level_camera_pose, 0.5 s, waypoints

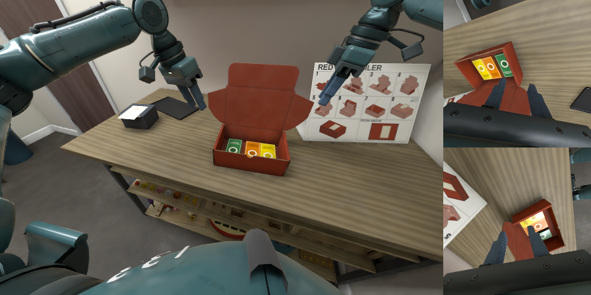R 285 171 397, -16 99 6, -47 -3 -88, 40. L -74 197 411, 33 94 9, -70 18 69, 42. Base. Head 12 42. Camera 401, 0 67 74, 100 0 0
R571543349484599506453497412040 L482549353533594509430518569042 B500500500 E500500

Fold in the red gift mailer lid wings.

R572542361479598505480501402040 L480546372551586497493508599042 E498495
